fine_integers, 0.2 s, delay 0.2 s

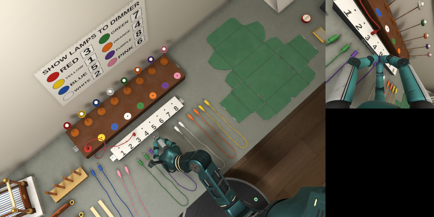R 488 -154 873, 71 -42 -57, -20 -89 41, 8, tips 0 -13 152, 8 5 151, -13 7 152. Base. Camera 352 89 2211, 13 -27 -96, -91 -41 0
48814,-15395,87287,24325,-177,10992,833,0,-1332,15202,825,476,15073,-1260,727,15217,0,0,0

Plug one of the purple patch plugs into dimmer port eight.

50426,-20127,96421,22803,190,12113,0,0,-1002,15080,780,471,15023,-963,329,15076,4,1,0
